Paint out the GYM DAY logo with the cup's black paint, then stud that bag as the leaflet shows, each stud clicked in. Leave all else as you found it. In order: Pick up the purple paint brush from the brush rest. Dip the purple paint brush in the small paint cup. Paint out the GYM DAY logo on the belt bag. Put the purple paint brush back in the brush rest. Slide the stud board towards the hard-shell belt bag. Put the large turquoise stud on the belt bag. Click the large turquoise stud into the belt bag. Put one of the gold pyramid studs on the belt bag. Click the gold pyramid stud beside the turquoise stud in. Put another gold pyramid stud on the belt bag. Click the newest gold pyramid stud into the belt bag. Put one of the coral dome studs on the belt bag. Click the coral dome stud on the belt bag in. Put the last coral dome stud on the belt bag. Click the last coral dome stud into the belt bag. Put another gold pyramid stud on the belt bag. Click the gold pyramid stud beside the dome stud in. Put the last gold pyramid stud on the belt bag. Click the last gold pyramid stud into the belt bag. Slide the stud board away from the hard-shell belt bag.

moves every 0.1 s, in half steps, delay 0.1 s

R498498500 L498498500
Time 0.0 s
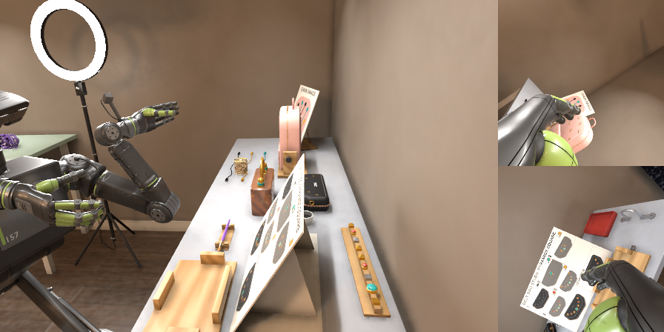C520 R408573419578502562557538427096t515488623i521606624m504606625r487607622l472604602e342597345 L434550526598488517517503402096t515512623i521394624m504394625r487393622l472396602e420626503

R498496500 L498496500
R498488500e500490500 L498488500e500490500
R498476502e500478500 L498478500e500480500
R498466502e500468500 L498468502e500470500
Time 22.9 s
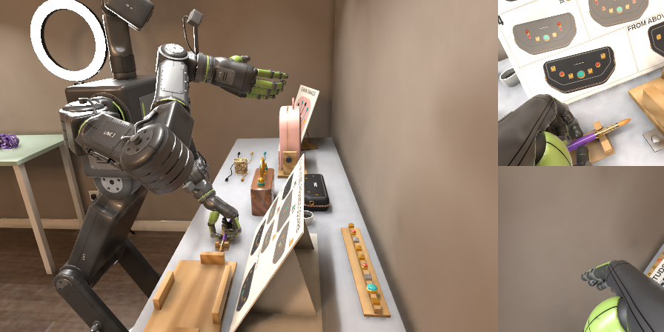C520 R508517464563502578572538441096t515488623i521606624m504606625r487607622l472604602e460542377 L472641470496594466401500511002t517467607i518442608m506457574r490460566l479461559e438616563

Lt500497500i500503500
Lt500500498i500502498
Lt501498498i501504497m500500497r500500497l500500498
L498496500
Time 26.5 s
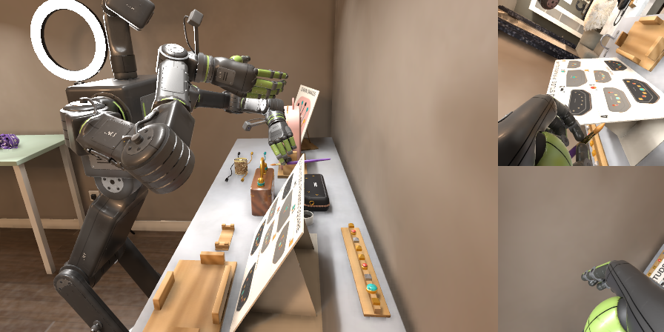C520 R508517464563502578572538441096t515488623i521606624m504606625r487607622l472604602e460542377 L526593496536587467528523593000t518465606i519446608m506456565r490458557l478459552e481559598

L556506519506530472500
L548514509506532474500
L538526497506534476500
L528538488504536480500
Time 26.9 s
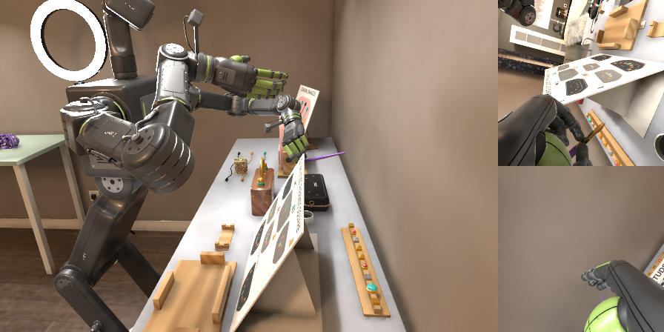C520 R508517464563502578571538441096t515488623i521606624m504606625r487607622l472604602e460542377 L537596498544581460553512584000t518465606i519446608m506456565r490458557l478459552e484563593

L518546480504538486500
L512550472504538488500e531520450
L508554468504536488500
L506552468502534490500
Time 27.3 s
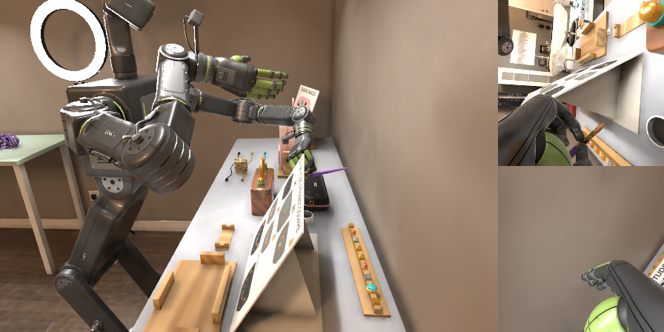C520 R508517464563502578571538441096t515488623i521606624m504606625r487607622l472604602e460542377 L540607492538578450576505565000t518465606i519446608m506456565r490458557l478459552e490568583

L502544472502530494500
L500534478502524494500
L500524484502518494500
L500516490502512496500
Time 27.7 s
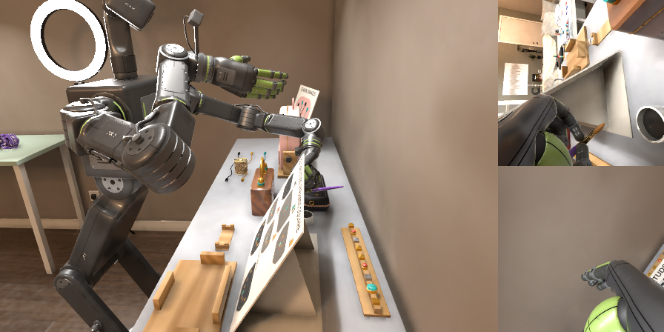C520 R508517464563502578571538441096t515488623i521606624m504606625r487607622l472604602e460542377 L541616487531577444587501549000t518465606i519446608m506456565r490458557l478459552e494572573

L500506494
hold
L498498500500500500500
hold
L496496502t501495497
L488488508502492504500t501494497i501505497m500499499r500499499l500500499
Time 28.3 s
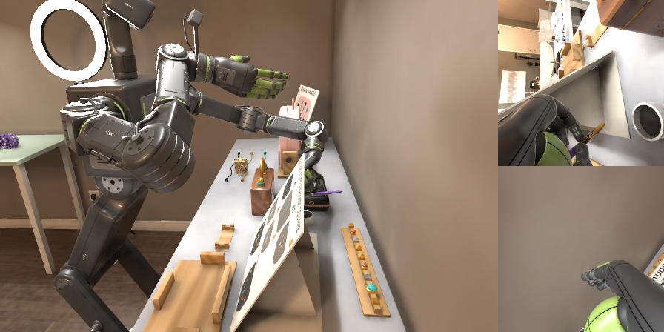C520 R508517464563502578572538441096t515488623i521606624m504606625r487607622l472604602e460542377 L541617486530577443588500547000t518465606i519446608m506456565r490458557l478459552e495572572

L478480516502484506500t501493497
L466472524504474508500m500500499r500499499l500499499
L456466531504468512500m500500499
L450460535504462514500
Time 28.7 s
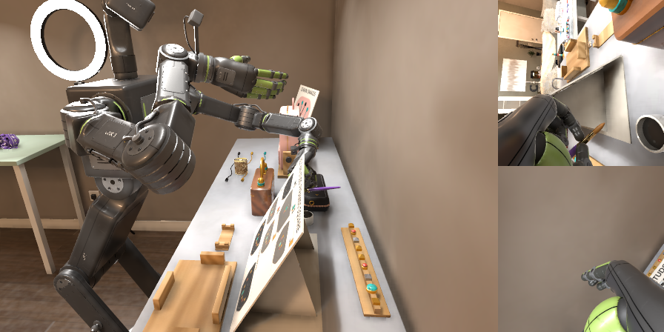C520 R508517464563502578572538441096t515488623i521606624m504606625r487607622l472604602e460542377 L536612490534580450580503560000t518464606i519446608m506455563r490457557l478458551e489570583

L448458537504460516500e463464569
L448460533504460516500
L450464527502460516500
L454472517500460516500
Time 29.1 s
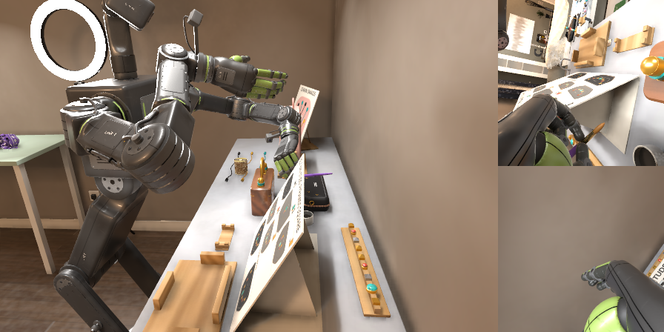C520 R508517464563502578572538441096t515488623i521606624m504606625r487607622l472604602e460542377 L527605498538584462561507579000t518464606i519446608m506455563r490457556l478458551e483564594

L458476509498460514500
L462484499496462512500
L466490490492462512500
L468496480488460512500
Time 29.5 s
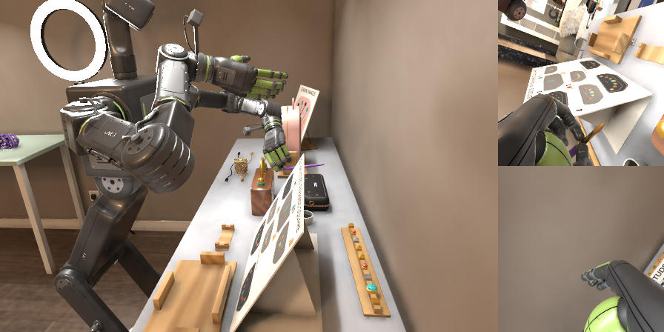C520 R508517464563502578572538441096t515488623i521606624m504606625r487607622l472604602e460542377 L518600500539588473534513593000t518464606i519446608m506455563r490457556l478458551e476559602

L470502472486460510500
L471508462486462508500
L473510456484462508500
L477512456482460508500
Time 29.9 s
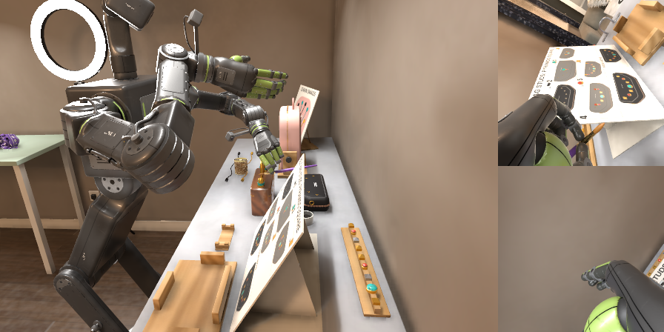C520 R508517464563502578572538441096t515488623i521606624m504606625r487607622l472604602e460542377 L511601495540589476504524597000t518464606i519446608m506455563r490457556l478458551e475562602

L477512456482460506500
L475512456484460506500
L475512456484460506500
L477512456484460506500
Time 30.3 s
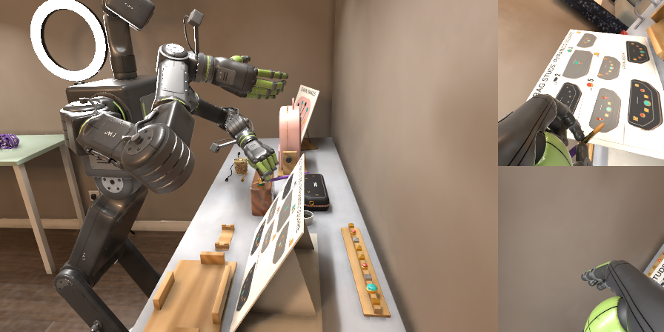C520 R508517464563502578571538441096t515488623i521606624m504606625r487607622l472604602e460542377 L506604484541588477471537588000t518464606i519446608m506455563r490457556l478458551e473585590

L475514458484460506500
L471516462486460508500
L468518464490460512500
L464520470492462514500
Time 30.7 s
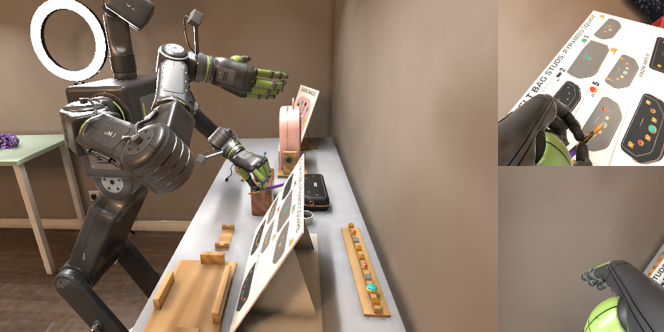C520 R508517464563502578572538441096t515488623i521606624m504606625r487607622l472604602e460542377 L501607476542588479443543570000t518464606i519446608m506455563r490457556l478458551e465603572

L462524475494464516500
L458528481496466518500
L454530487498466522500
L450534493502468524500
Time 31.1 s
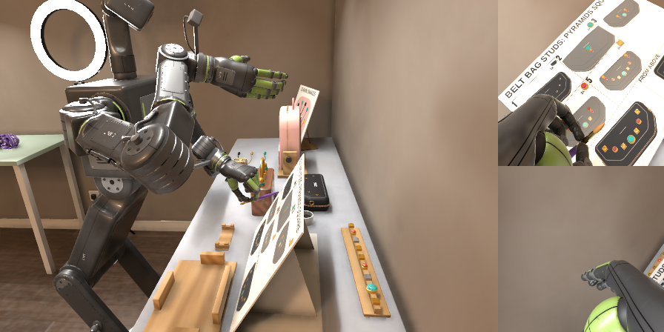C520 R508517464563502578572538441096t515488623i521606624m504606625r487607622l472604602e460542377 L492612471534593485421537550000t518464606i519446608m506455563r490457556l478458551e454614556

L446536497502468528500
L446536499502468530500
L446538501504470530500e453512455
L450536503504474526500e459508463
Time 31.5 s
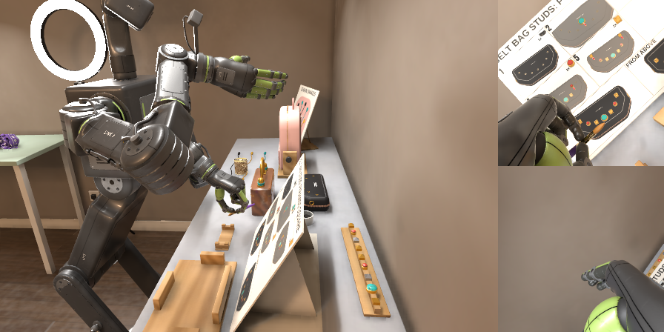C520 R508517464563502578572538441096t515488623i521606624m504606625r487607622l472604602e460542377 L482619470518598492407520531000t518464606i519446608m506455563r490457556l478458551e445618547

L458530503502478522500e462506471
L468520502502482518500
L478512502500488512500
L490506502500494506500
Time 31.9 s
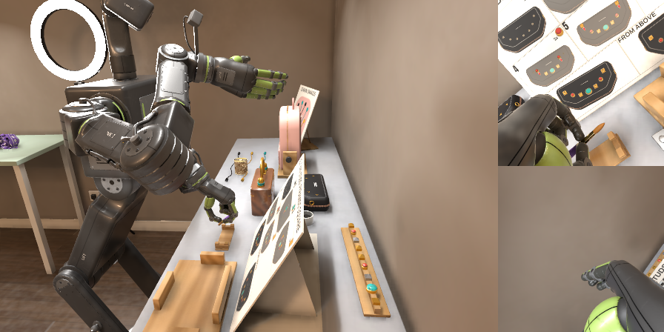C520 R508517463563502578572538441096t515488623i521606624m504606625r487607622l472604602e460542377 L471627471501600496401501513000t518464606i519446609m506455563r490457556l478458551e435619540

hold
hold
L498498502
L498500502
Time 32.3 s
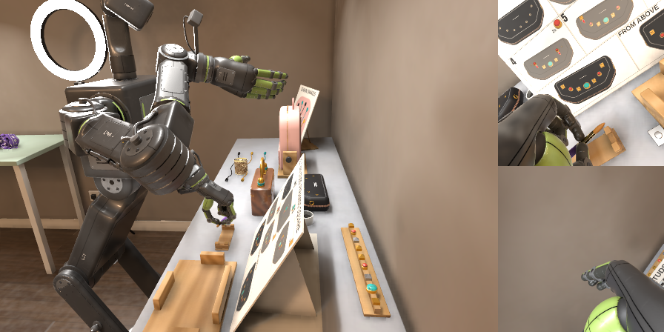C520 R508517463563502578572538441096t515488623i521606624m504606625r487607622l472604602e460542377 L471627471499600496401500512000t518464606i519446609m506455563r490457556l478458551e435619540

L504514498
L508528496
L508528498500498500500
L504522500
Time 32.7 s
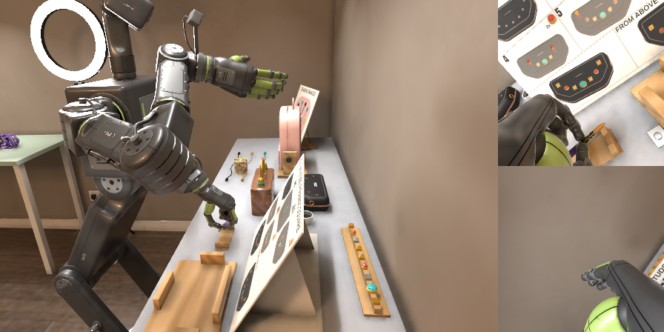C520 R508517463563502578572538441096t515488623i521606624m504606625r487607622l472604602e460542377 L472632470499600497401500511000t518464606i519446609m506455563r490457556l478458551e434619541

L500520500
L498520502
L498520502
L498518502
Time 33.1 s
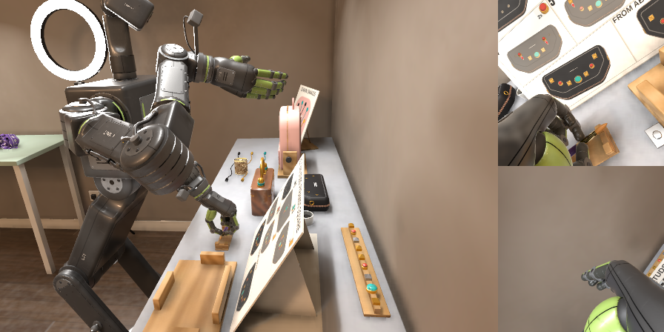C520 R508517463563502578572538441096t515488623i521606624m504606625r487607622l472604602e460542377 L472637470499600497401500511000t518464606i519446608m506455563r490457556l478458551e433619543

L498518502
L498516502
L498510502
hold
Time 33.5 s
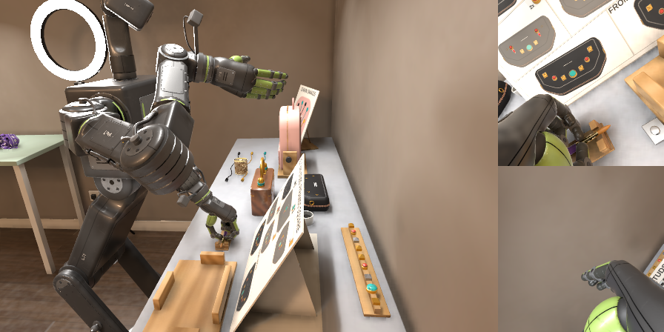C520 R508517463563502578572538441096t515488623i521606624m504606625r487607622l472604602e460542377 L472640470500600497401500511000t518463606i519446608m506455563r490457556l478458551e432619544

hold
Lt500496498i500504499
Lt500499499i500501499
Lt500501500i500499500
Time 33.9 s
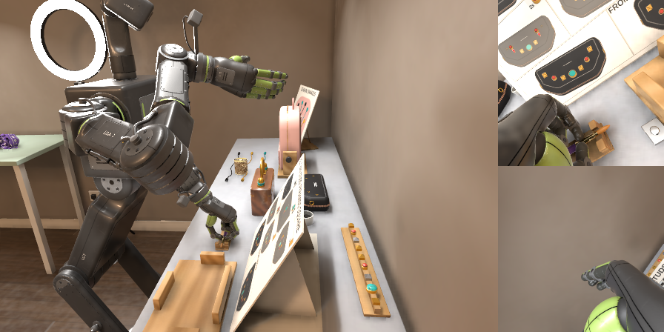C520 R508517463563502578572538441096t515488623i521606624m504606625r487607622l472604602e460542377 L472640469500600497401500511000t518464606i519446608m506455563r490457556l478458551e432619544

Lt500504501i500497500
Lt500505501i499495500
Lt499511500i498487499m500501505r500502504l501502502
Lt500507502i499490500m500501506r500501504l500501503
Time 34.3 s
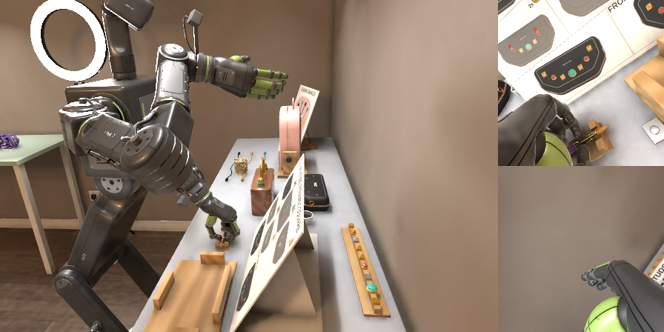C520 R508517463563502578572538441096t515488623i521606624m504606625r487607622l472604602e460542377 L472641470499600497401500511005t518468606i518441608m506455563r490457557l478458551e432619545

Lt499502500i499495500m500500506r500501504l500501504
Lm500500506r500500504l500501503
Lm500501505l500500502
L500496502l501502503
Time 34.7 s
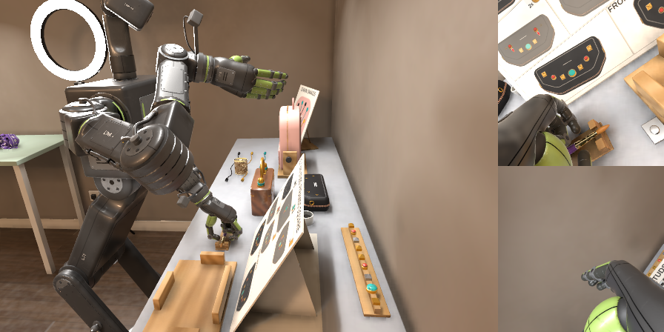C520 R508517463563502578572538441096t515488623i521606624m504606625r487607622l472604602e460542377 L472641470499600497401500511012t517472607i517434608m506456573r490458563l478460556e432619545

L500484502r500500502l501501503e510498498
L498472504498500500500m500500501
L498474508490500498500r500501501
L498482516484500498500r500501501l500500501
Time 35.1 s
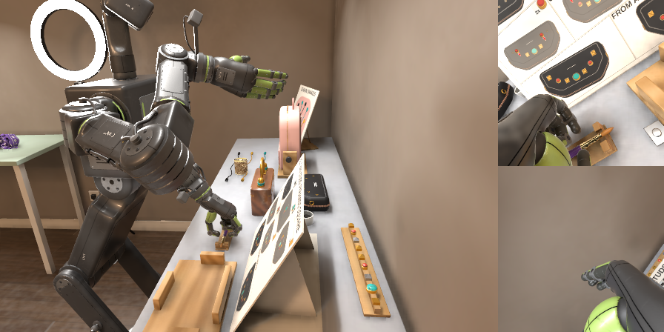C520 R508517463563502578572538441096t515488623i521606624m504606625r487607622l472604602e460542377 L472636470500600493401501511012t517472606i517434608m506457574r490459565l479461559e433619545

L496486524476502496500
L496488528472502496500r500501501
L496490528472500496500
L496490522476500496500
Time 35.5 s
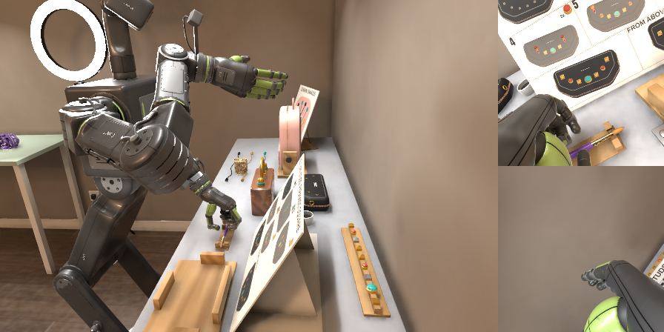C520 R508517464563502578572538441096t515488623i521606624m504606625r487607622l472604602e460542377 L472634475502597475401505511012t517472606i517434608m506457574r490460566l478461560e430617559

L496492516482500498500
L498494512488500498500
hold
L500498502498500500500
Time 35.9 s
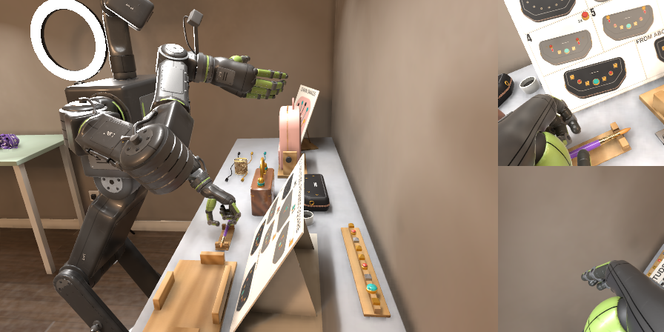C520 R508517464563502578572538441096t515488623i521606624m504606625r487607622l472604602e460542377 L472633477503594466401507511012t517472606i517434608m506457574r490460566l478461560e428615566

hold
hold
L504512498e508500504
L508526496e510500504
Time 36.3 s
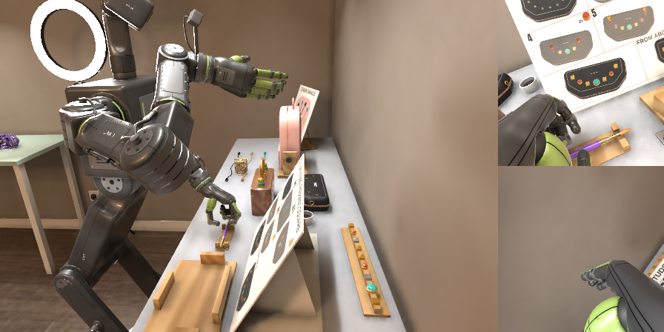C520 R508517464563502578572538441096t515488623i521606624m504606625r487607622l472604602e460542377 L472633476503594465401507511012t517472606i517434608m506457574r490460566l478461560e428615567

L508528498
L504522500
L500518500
L498516500500498500500
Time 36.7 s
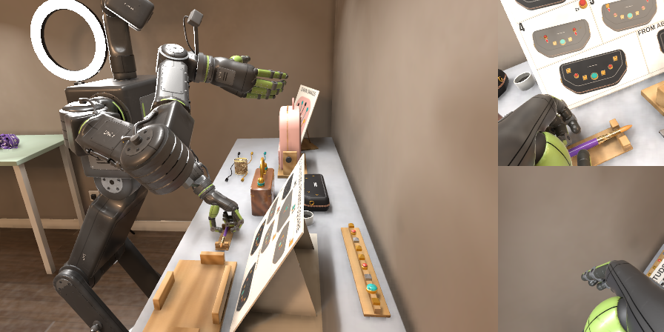C520 R508517464563502578572538441096t515488623i521606624m504606625r487607622l472604602e460542377 L473639476502594465401507511012t517472606i517434608m506457574r490460566l478461560e429615568

L498508502
hold
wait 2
Lt501495500i501505500
hold
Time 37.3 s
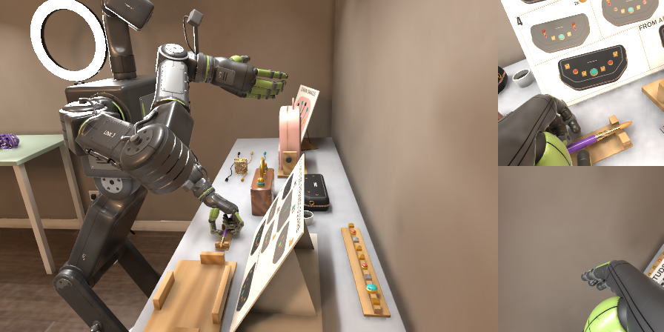C520 R508517464563502578572538441096t515488623i521606624m504606625r487607622l472604602e460542377 L473641476503594466401507510011t517472606i517434608m506457574r490460566l478461560e428615568

Li500505500
Lt500498500i500505500
Li501505500
Lt500498500i501505500
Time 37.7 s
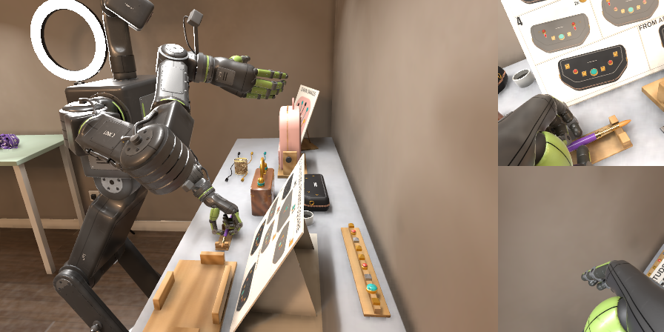C520 R508517464563502578572538441096t515488623i521606624m504606625r487607622l472604602e460542377 L473641476503594466401507510004t518467606i518440608m506457574r490460566l478461560e428615568

Lt500497500i501505500
Lt500501499i500501499
Lt500499498i500502498m500500499r500500499l501500499
Lt500497498i500503498m500500497r500500497l501500497
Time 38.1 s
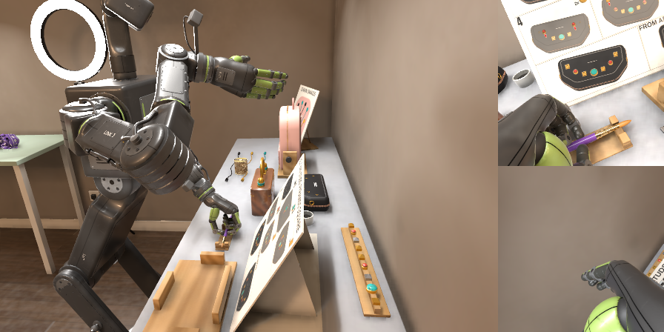C520 R508517464563502578572538441096t515488623i521606624m504606625r487607622l472604602e460542377 L473641476503594466401507510001t518467606i519444608m506457574r490460566l478461560e428615568

L500496500
L500488500i501504499m500500497r500500497l501500497
L498480500t501496499m500500497r500500497
L496478500i501504498m500500497l500500498
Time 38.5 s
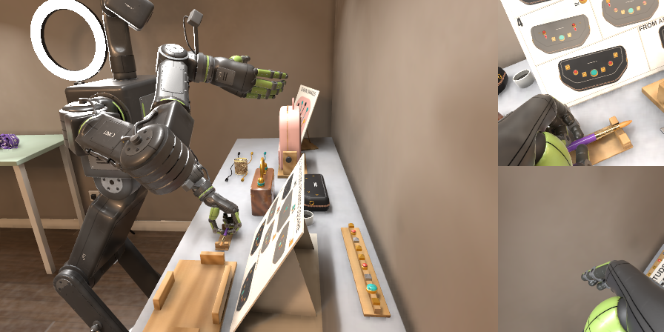C520 R508517464563502578572538441096t515488623i521606624m504606625r487607622l472604602e460542377 L473640476503594466401507510000t518466606i519445608m507457571r490460563l479461557e429615568

L494476502m500500497r500500497l500499498
L490468504
L486464504t500496498m500500497r500499498l500499498
L488468504
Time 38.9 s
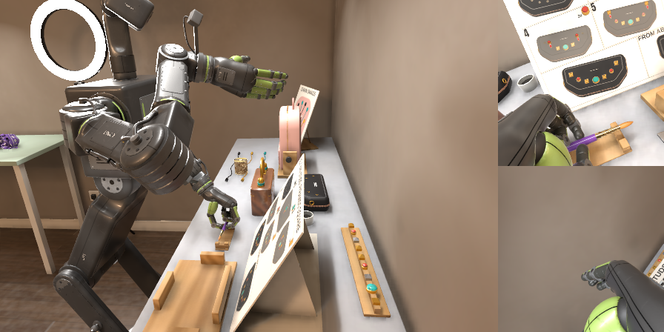C520 R508517464563502578572538441096t515488623i521606624m504606625r487607622l472604602e460542377 L472633476503594465401507510000t518466606i519445608m507457567r490460559l479460554e428616566

L492478502e506500498
Lm500499499r500499499l500499499e508500500
hold
hold
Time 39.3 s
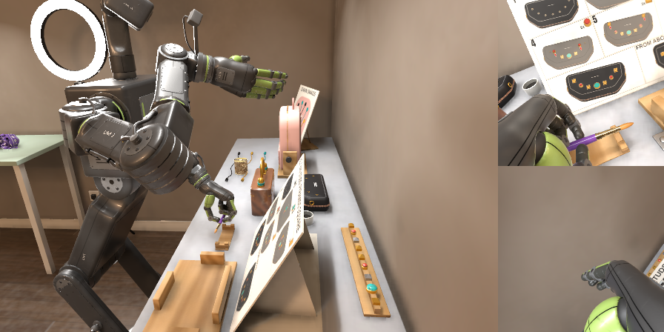C520 R508517464563502578572538441096t515488623i521606624m504606625r487607622l472604602e460542377 L471630477503594465401507510000t517465606i519445608m507456565r490459558l478459552e429616565

L498498502
L498488500500502498500t501495498i501505498r499499499
L500470500i501505497m500499499e516502492
L510458494500506494500t501494497i500506497r500499499l500499499e536504488
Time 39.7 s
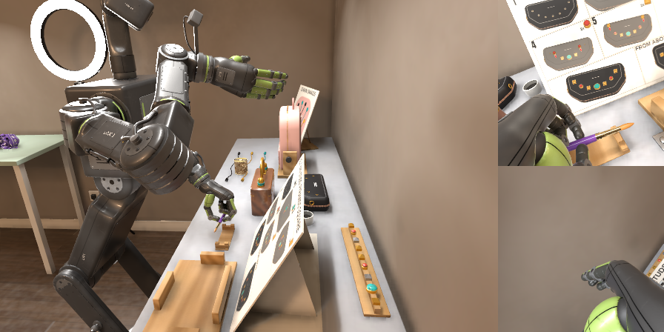C520 R508517464563502578572538441096t515488623i521606624m504606625r487607622l472604602e460542377 L471628477503594466401507511000t518465606i519445608m507456564r490458557l478459552e429616565

L524456486500514488500r500499499e548502485
L540452479500520482500e558498487
L552448479500524476500
L560446485500528474500
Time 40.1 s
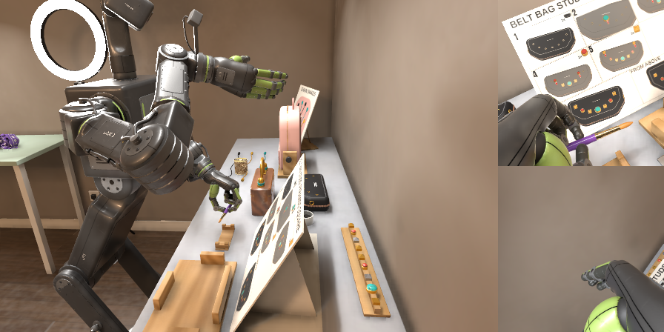C520 R508517463563502578572538441096t515488623i521606624m504606625r487607622l472604602e460542377 L479617472511593465405520524000t518465606i519445608m507455564r490457556l478458551e442615562

L566446493500530472500
L566446503500530472500
L564450515502530472500
L558452529504532472500e565438577
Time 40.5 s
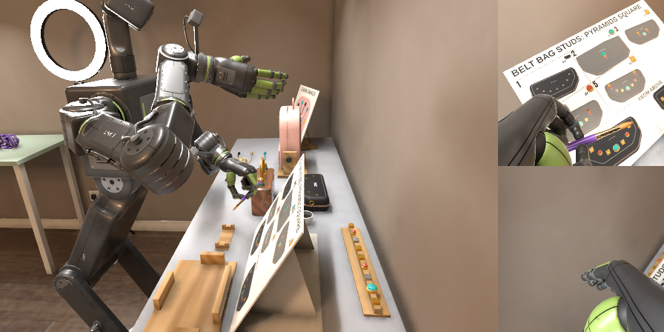C520 R508517464563502578571538441096t515488623i521606624m504606625r487607622l472604602e460542377 L493607472520590462417536543000t518465606i519445608m507455564r490457556l478458551e455611566

L551458539504532474500e553426589
L539462545506532476500e533420592
L529466548508532476500e519416590
L517472544508532476500e511414582
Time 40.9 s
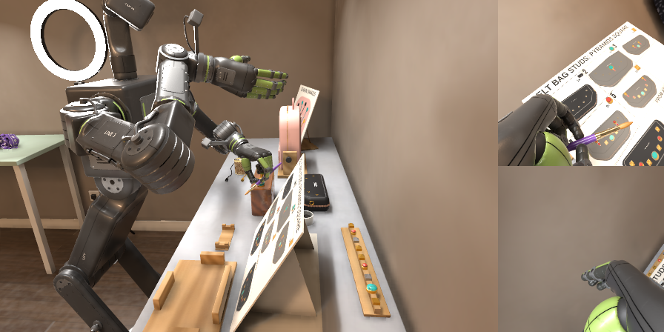C520 R508517464563502578572538441096t515488623i521606624m504606625r487607622l472604602e460542377 L504598481529587461442549565000t518465606i519445608m507455564r490457556l478458551e467591589

L509480540510530478500e505416572
L506484536514532478500
L508486530516532478500
L520488524516532480500
